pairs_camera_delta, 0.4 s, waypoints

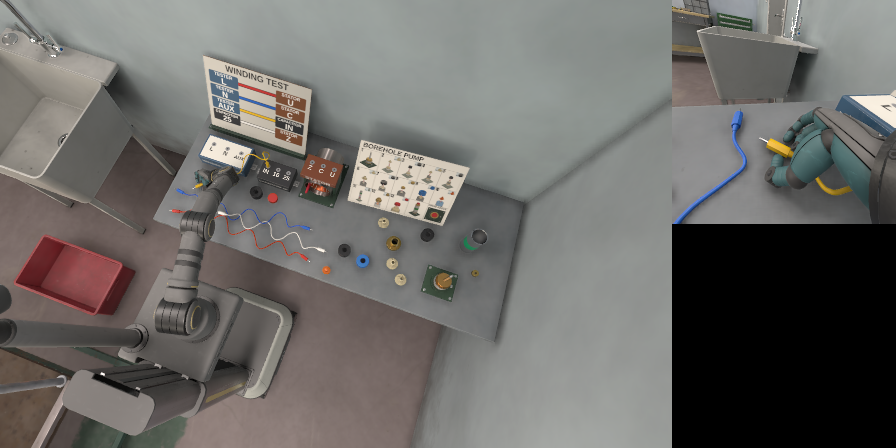R -556 -155 1530, -50 54 67, -53 -81 25, 13, tips 14 21 90, 14 57 91, 5 36 62. Base. Camera 1416, 2 -31 -95

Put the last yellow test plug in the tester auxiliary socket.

position x=+0 y=+0 z=+0 grip=-8 thumb thumb_x=+0 thumb_y=+4 thumb_z=+0 index index_x=+1 index_y=-8 index_z=+0 middle middle_x=+0 middle_y=+0 middle_z=+0 | base forward=+0 left=+0 turn_left=+0.0
